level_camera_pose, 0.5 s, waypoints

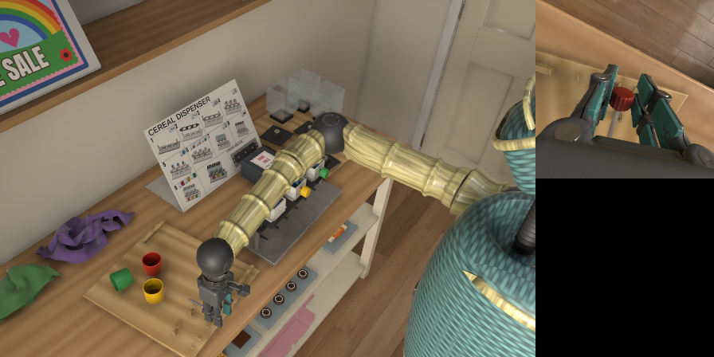R -94 1164 747, 0 100 0, -50 -1 -87, 30. Base. Camera 1229, 2 67 74, 100 -3 0
R476791437500600500450499413030 B500500500

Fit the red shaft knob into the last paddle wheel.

R510772463500600500446500416000
